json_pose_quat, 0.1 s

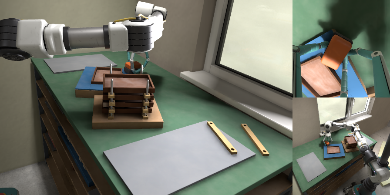R 429 -631 856, 6 9 -99, -89 -45 -9, 36, tips 0 -42 199, 5 15 194, -4 15 194. Base. Camera -738 -484 1290, 88 -17 -44, -15 -99 8
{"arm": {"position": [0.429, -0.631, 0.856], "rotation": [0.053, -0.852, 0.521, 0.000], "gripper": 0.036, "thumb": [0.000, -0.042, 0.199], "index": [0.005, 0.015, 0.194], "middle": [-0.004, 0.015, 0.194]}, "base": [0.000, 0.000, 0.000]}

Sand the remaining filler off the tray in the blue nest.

{"arm": {"position": [0.417, -0.618, 0.856], "rotation": [0.052, -0.852, 0.521, -0.001], "gripper": 0.021, "thumb": [0.000, -0.007, 0.190], "index": [-0.009, -0.006, 0.185], "middle": [0.010, -0.006, 0.185]}, "base": [0.000, 0.000, -0.001]}
